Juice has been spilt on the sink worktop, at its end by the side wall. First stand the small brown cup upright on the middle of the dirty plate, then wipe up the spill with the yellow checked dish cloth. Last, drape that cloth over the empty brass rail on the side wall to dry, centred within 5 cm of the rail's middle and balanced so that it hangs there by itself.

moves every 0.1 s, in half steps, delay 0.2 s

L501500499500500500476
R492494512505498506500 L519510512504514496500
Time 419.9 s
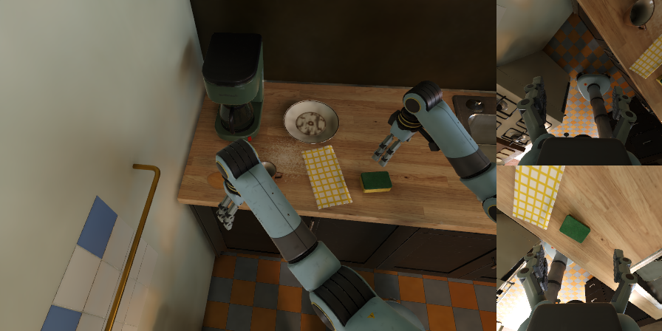C558 R596716390501600500580500560104e641684331 L485694337501600500580500560104e531660276

R479484530516494515500 L545530532512538489500
R471476545524490524500 L567544547518556484500
R469476550526490525500 L576546550521560481500
R468476551527490527500 L581544550524560481500
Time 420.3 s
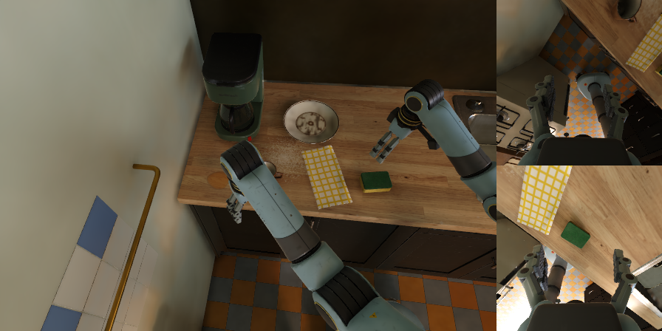C558 R593714394494600506578501562104e641684331 L491698341506600504588493546080e532661277

R467476549527490527500 L583542549526560484500
R465474548527490527500 L586540546529558484500
R467474549526490525500 L588536547532556484500
R468474551527490527500 L591532547533556483500
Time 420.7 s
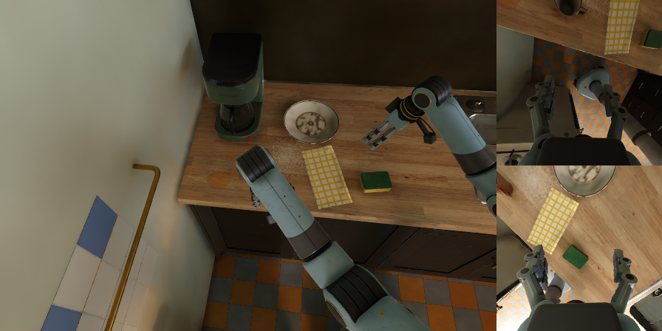C558 R586709404476594522573503568104e644685333 L507707351521597515597478504080e538664278

R467474549527488527500 L594530544535554485500
R468474548527488527500 L596526543539552486500
R468474548527490527500 L600524541542550486500
R468474548527490527500 L601520540545550486500
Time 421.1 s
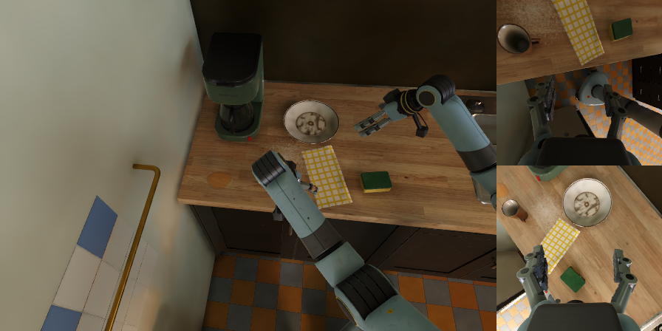C558 R579704414458583536567503574104e647685334 L525713361539589524588471462080e543667278

R467474547527490527500 L603516542546548488500
R476478539522492521500 L578512529534534490500
R489488518 L540506515519516494500
hold
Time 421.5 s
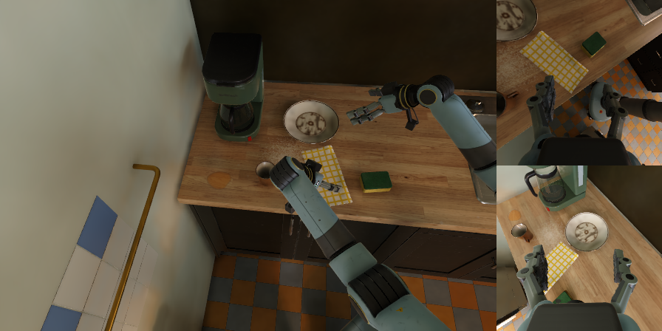C558 R573699424442567545562500579104e650684336 L545717369556576533567481428080e550669279

hold
hold
hold
hold
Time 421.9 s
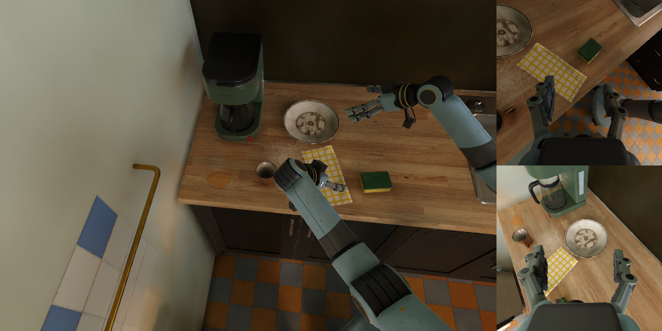C558 R572698425439564547561500579104e651684337 L548718370559573534564484425080e551670280

R500504500 L501504499
R499514499e500516500 L500514497e500514500
R499530499e500532500 L500530497e500532500
R501544499e501546499 L500546500e499544501
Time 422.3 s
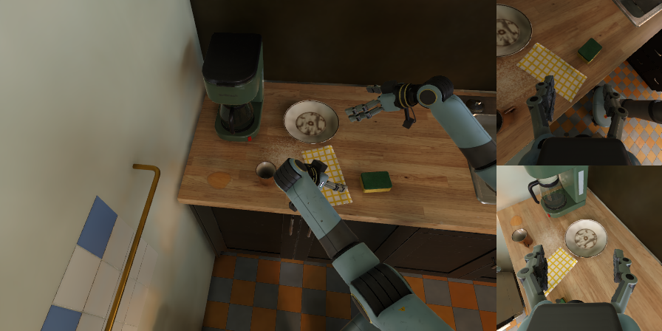C558 R572699425440564547561500579104e651684337 L548718370559573534564484425080e551670280

R500554500e501548499 L500554500e499544501
R500552500e501546499 L500550500e499542501
R500544500e500544500 L500544500e499542501
R501538499e501544501 L500540500e501544501
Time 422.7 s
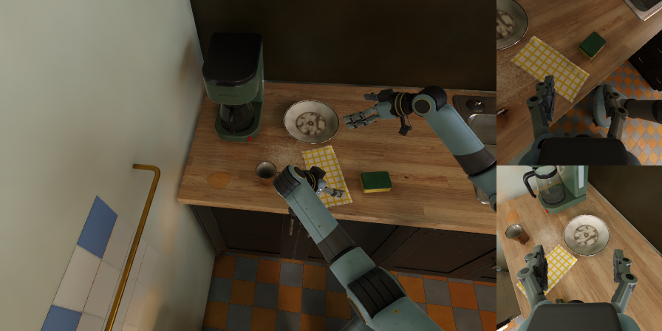C558 R572709425440565547561500579104e651692336 L548728370559573534564483425080e551677280

R501542499e500546500 L501544499e500546500
R501542499e500546500 L501544499e500546500
R500544500e500546500 L501544499e500544500
R500540500e500544500 L500540500e500544500
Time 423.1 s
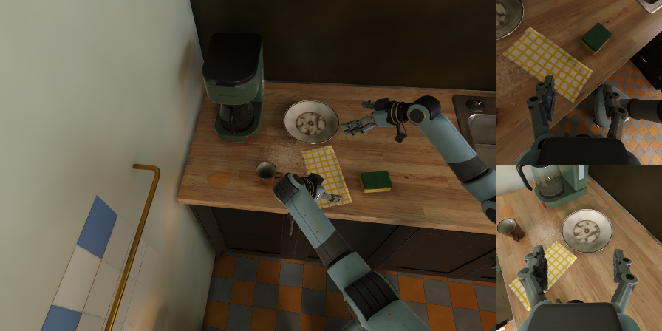C558 R572718425439564547561500579104e651701336 L548737370559573534564483425080e551686280

R500540500e500544500 L500540500e500544500
R499532499e500544503 L500534500e501546501
R501522499e500534503 L501522499e503538500
hold
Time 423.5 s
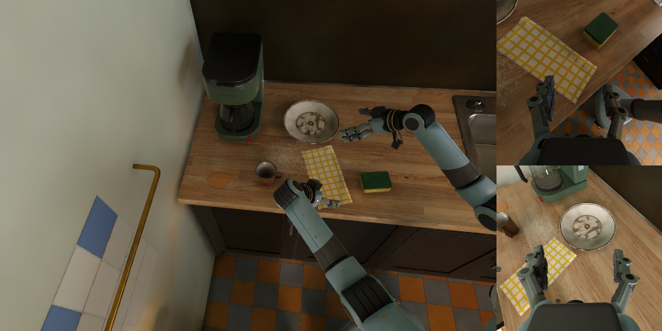C558 R572726425439564547561500579104e651710336 L548745370559573534564483425080e551695280

hold
hold
L499500499
R499502499
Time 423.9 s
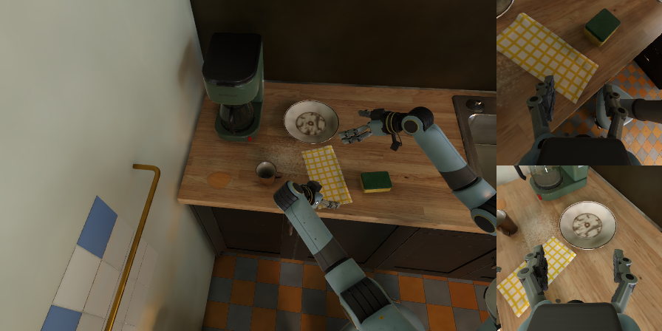C558 R572728425439564547561500579104e651714337 L548747370559573534564484425080e551700280

L500502500
L510510505
L518518511
L523522517
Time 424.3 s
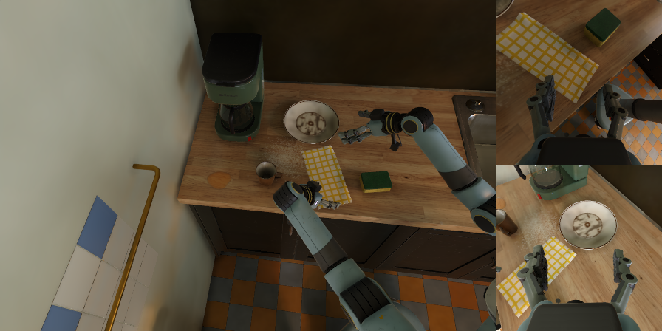C558 R572728425439564547561500579104e651714337 L548747370559573534564484425080e551699280

L523518517
L522514515
L521514514
L515512511
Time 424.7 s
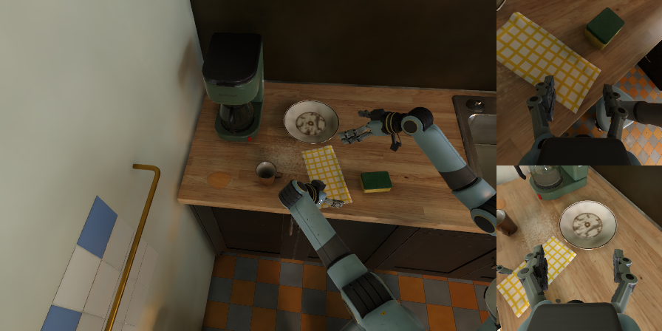C558 R572728425440564547561500579104e651714337 L552751373559573534564483425080e552697282

L507508505
L500504500
L499504499
L499504499
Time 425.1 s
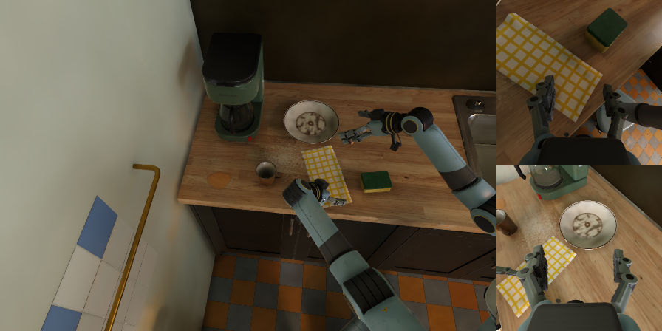C558 R572728425439564547561500579104e651714337 L555754375559573534564483425080e553695284

L500504500
hold
hold
hold
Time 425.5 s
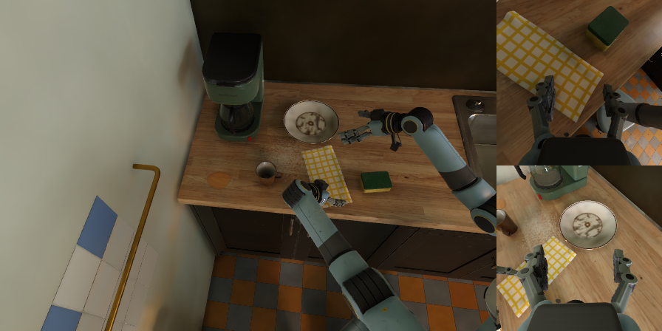C558 R572728425439564547561500579104e651714337 L555755375559573534564484425080e552695284

L501502499
hold
L501504499
hold
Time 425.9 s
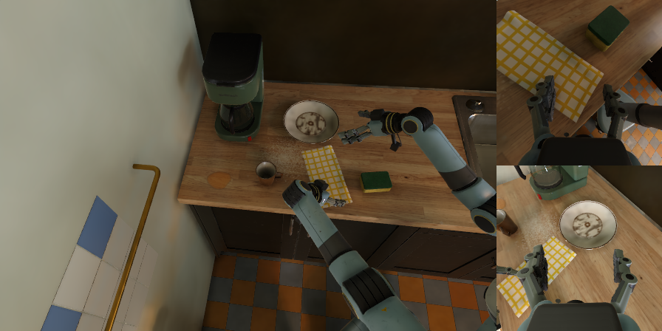C558 R572728425439564547561500579104e651714337 L555755375559573534564484425080e552695284

L499504499
hold
hold
hold
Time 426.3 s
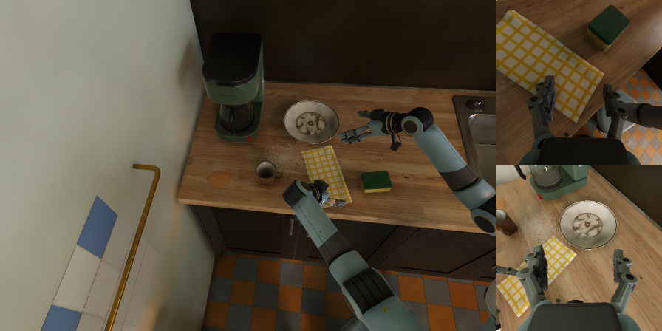C558 R572728425439564547561500579104e651714337 L554755375559573535564484425080e552695284

L496504498498500504500
L485506498498500510500
L475508499499500514500
L466508498499500517500
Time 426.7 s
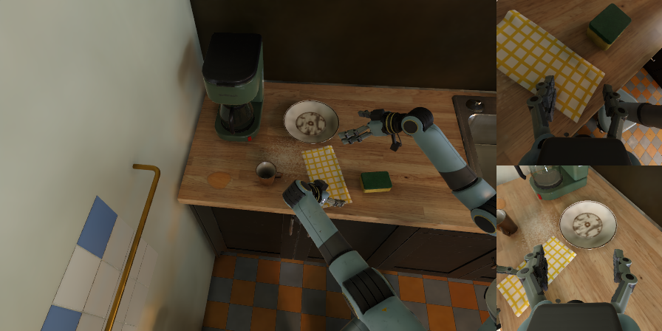C558 R572728425439564547561500579104e651714337 L554755375557574535564485425079e552695284

L465506500501500518500
L465504500501500518500
L466502501502500517500
L466502501503500519500
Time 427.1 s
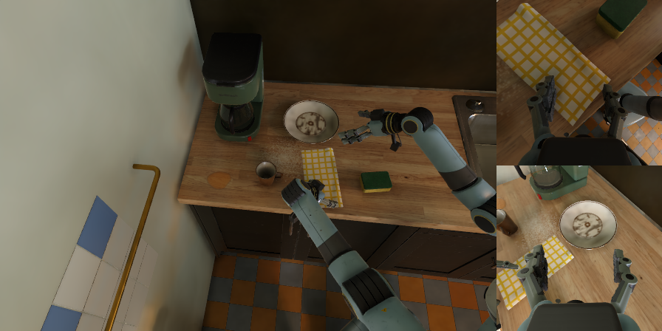C558 R572728425439564547561500579104e651714337 L547756375548580535566493425080e552695284

L466502501503500519500
L469502501502500517500
L473504503501500516500
L483504502
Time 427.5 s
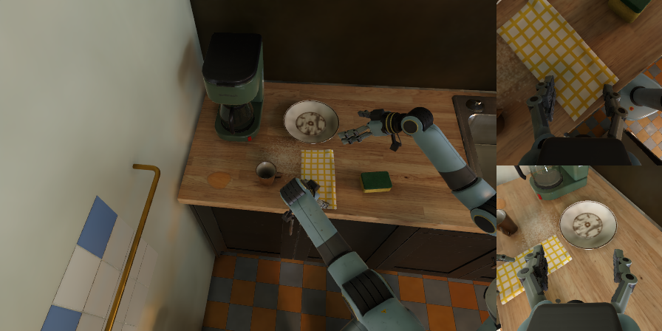C558 R572728425439564547561500579104e651714337 L541757375538585536566503425080e552696283

L494506500
L499504499
L499504499
hold
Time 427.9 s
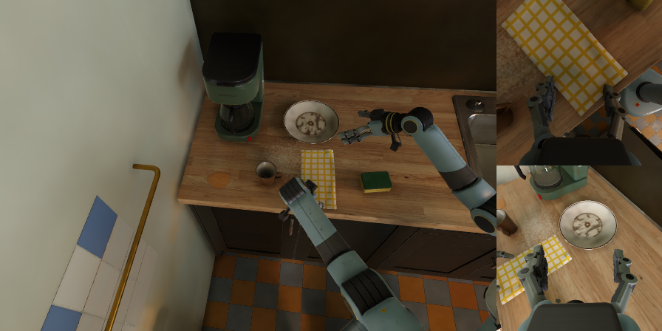C558 R572728425439564547561500579104e651714337 L538758376534587536565506425080e552695283

hold
L500502500501500501480
hold
hold
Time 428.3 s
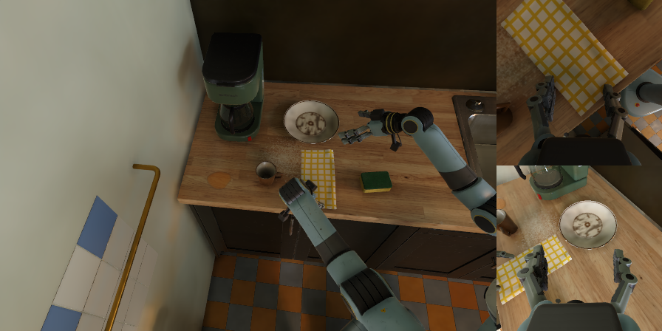C558 R572728425439564547561500579104e651714337 L537758376534587537565506425080e551695284

L500502500500500500500
L500504500
hold
L501504499501500501490
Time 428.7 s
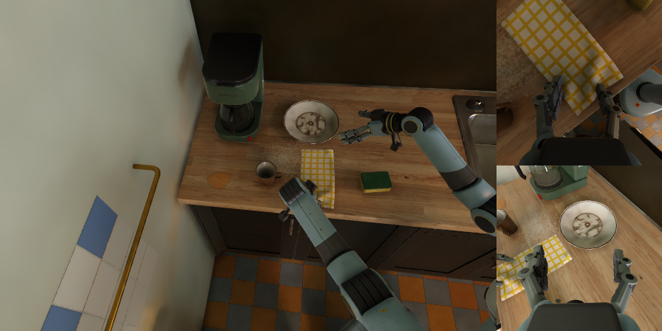C558 R572728425439564547561500579104e651714337 L537758376534587537565506425060e551695284

L501506499501500501490
L500506500500500500490
L500506497500500500490
hold
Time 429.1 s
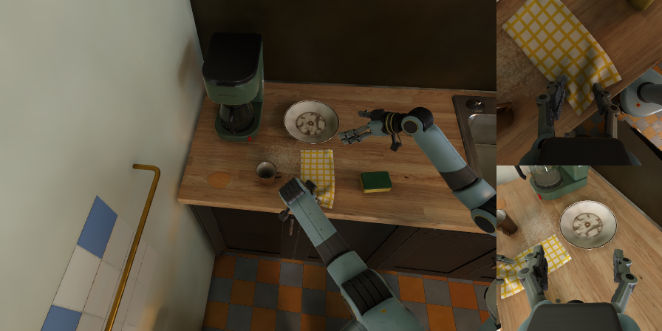C558 R572728425439564547561500579104e651714337 L537758376533587537565507425050e552695283

hold
L504508496497500500497
hold
L504506496499500499490
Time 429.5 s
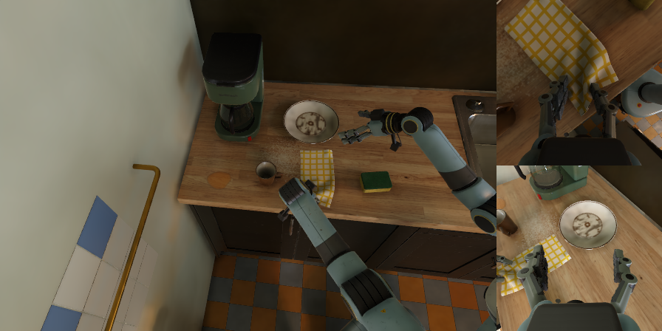C558 R572728425439564547561500579104e651714337 L537758376533586538565508425040e552696283

L504506496499500499490
L504506496497500497490
L504508496497500497490
hold
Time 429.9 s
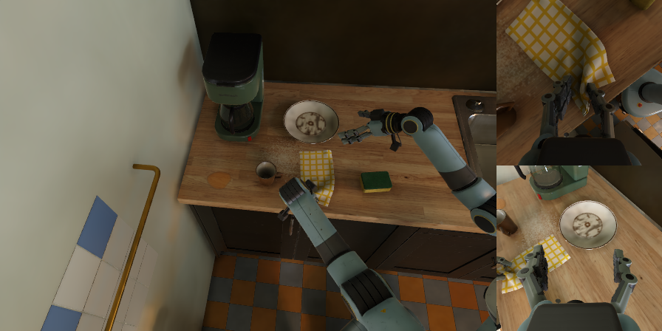C558 R572728425439564547561500579104e651714337 L537758376532587538565508425028e552696283

L505508493
L505506493499500499490
L505506493499500499490
L506508495497500497493
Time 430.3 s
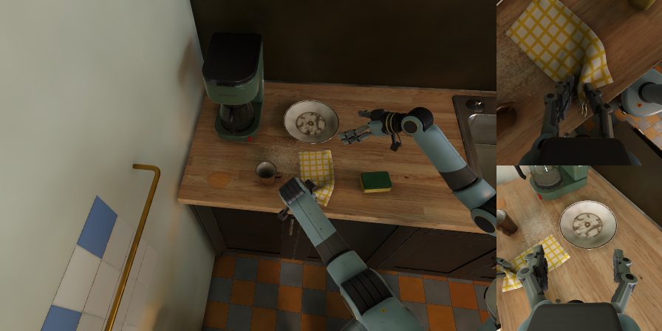C558 R572728425439564547561500579104e651714337 L537758376533587538565508425018e551695284

L504508496496500498495
L504506496496500498495
hold
L506508495
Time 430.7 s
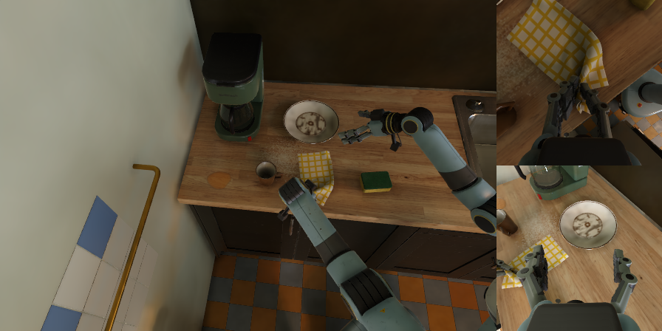C558 R572728425439564547561500579104e651714337 L537758376533587537565508425004e551695284

hold
L506506495499500499490
hold
hold
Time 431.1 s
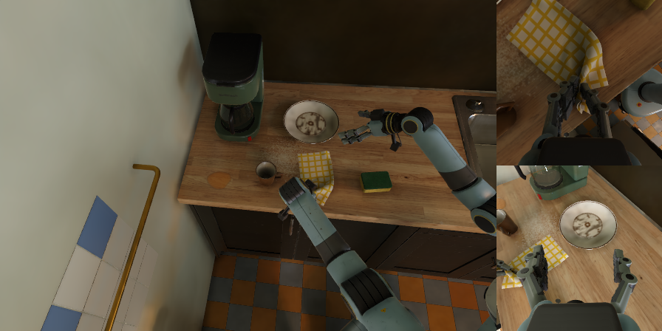C558 R572728425439564547561500579104e651714337 L537758376533587537565508425004e551695284

hold
hold
hold
R496488504 L488470490
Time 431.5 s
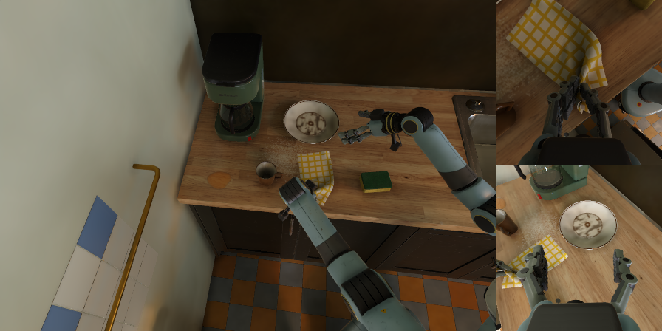C558 R572728425439564547561500579104e651714337 L537758376533587537565508425003e552695283

R490478507 L473432482
R485470508 L458402481
R485470508 L457402482501500501500
R487470509 L451398491505500506500
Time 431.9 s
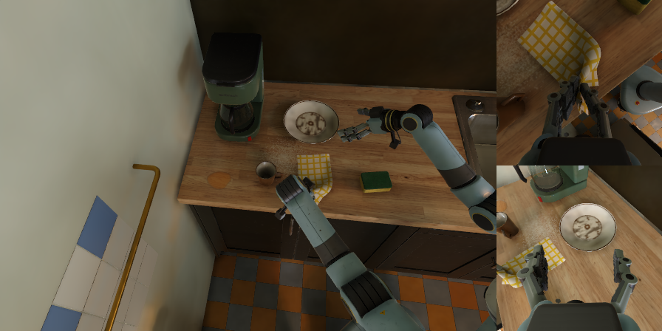C558 R571726426439564547561500579104e650713338 L533749374533587537566507425003e551697282

R487472509 L446396498508500509500
R483470505 L440394503511498515500
R477468502500496500460 L434392508516498521500
R466462490500490500460 L433390510517498525500
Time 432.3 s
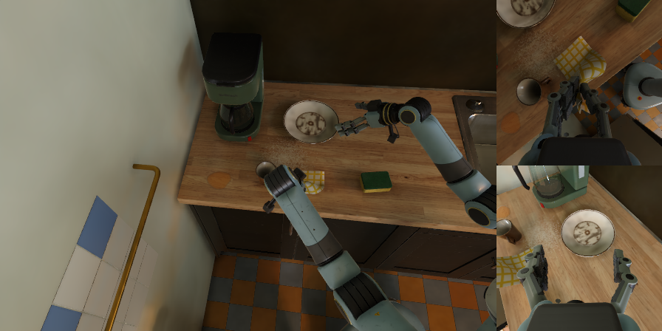C558 R568720428440565547561500579104e646710340 L523729373528587541565514426003e548696282

R456458478500484500460 L432386511519496526500
R438448462500478500460 L433386510520496528500
R426444448500472500460 L433386507520496528500
R417440438500466500470 L435386503520496528500
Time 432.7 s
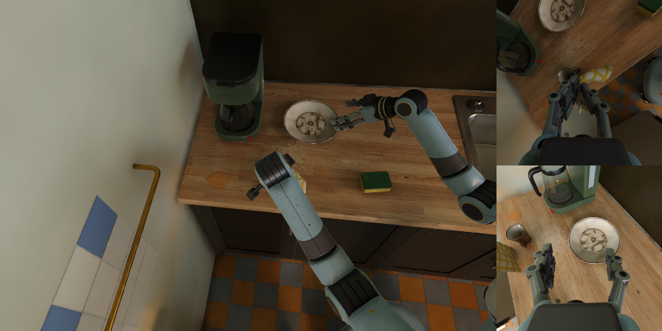C558 R560712426436565542555500584077e641706342 L510707375513585552563533430003e542691283

R414438435500464500500 L434384498520494531500
R412436434500464500500 L436382496521494532500
R414436432500464500500 L438382489523494534500
R414438432500464500500 L440384482522492536500
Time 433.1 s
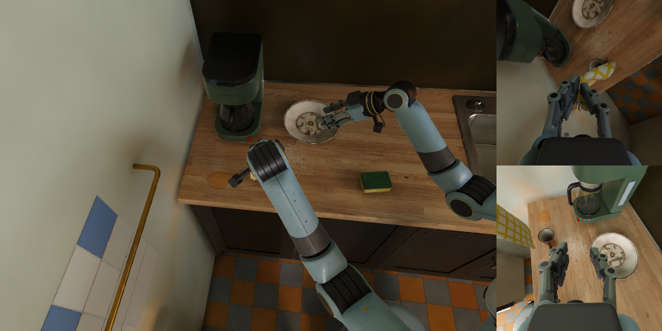C558 R543700414428565526534500594040e630700343 L496684375494578563556554438003e537685284

R412436434500462500500 L442384477524492538500
R412436434499462499500 L446382471524492538500
R414436432499464499500 L447384462524490541500
R414438432500464500500 L451382455525488542500
